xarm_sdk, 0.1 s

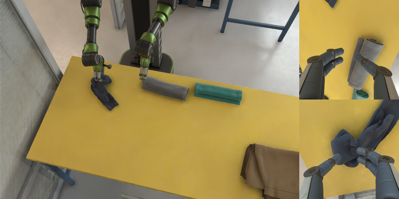R 481 -113 872, 11 0 -99, 99 0 11, 34, tips 0 -26 145, 12 25 147, -12 25 146. L 466 161 942, 37 0 -93, -93 0 -37, 26, tips 0 22 146, 12 -20 147, -12 -21 147. Base. Camera 1323 444 2328, -45 -14 -88, -24 97 -3
right.set_servo_cartesian([481.1, -112.8, 872.5, 173.4, 0.0, 89.9])
right.set_gripper_position(231)
right.move_thumb(0.0, -26.1, 145.1)
right.move_index(11.5, 25.2, 146.5)
right.move_middle(-11.5, 25.5, 146.1)
left.set_servo_cartesian([466.0, 161.0, 942.1, -158.1, 0.1, -90.1])
left.set_gripper_position(172)
left.move_thumb(0.0, 22.1, 145.6)
left.move_index(11.5, -20.4, 146.8)
left.move_middle(-11.5, -20.8, 147.0)
base.move(0.0, 0.0, 0.0)

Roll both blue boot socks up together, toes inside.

right.set_servo_cartesian([489.6, -111.6, 870.0, 174.0, -0.1, 89.9])
right.set_gripper_position(235)
right.move_thumb(0.0, -26.0, 145.2)
right.move_index(11.5, 25.6, 146.2)
right.move_middle(-11.5, 25.6, 146.1)
left.set_servo_cartesian([466.2, 161.1, 941.9, -158.1, 0.2, -90.1])
left.move_thumb(0.0, 22.2, 145.9)
left.move_index(11.5, -20.7, 146.9)
left.move_middle(-11.5, -20.5, 147.0)
base.move(-0.1, 0.0, 0.0)
